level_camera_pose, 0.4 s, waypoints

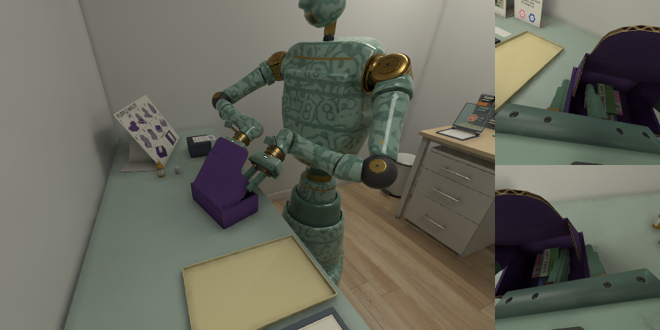R -122 397 765, -68 47 -57, -65 -1 76, 30. L -8 395 623, -68 47 -56, -63 2 77, 31. Base. Camera 1314, 0 46 89, 100 1 0
R470599441432547443435499576030 L498599406432547444437502577031 B500500500

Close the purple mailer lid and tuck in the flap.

R476593447434549444435498576030 L505592412434550445437502578031
